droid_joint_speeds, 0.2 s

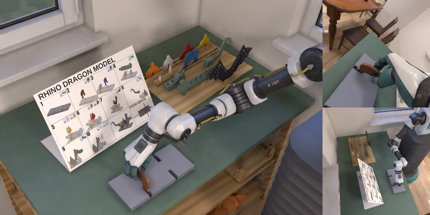R joints 8 37 99 35 -66 0, 492 -424 71, 3 -5 -100, 100 8 3, 16, tips 15 31 125, 23 62 125, 6 62 126, -10 41 64, -22 40 58. Torso joints 377. Base. Camera 962 224 1152, -47 -55 -70, -78 63 3

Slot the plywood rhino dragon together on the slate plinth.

[0.00, 0.08, 0.09, 0.05, -0.06, 0.07, 0.84, 0.000, 0.000, 0.000, 0.000, 0.000, 0.000, 0.000, 0.000, 0.000, 0.000, 0.000, 0.005, 0.000, 0.000, 0.000, 0.000, 0.000, 0.000, 0.00]
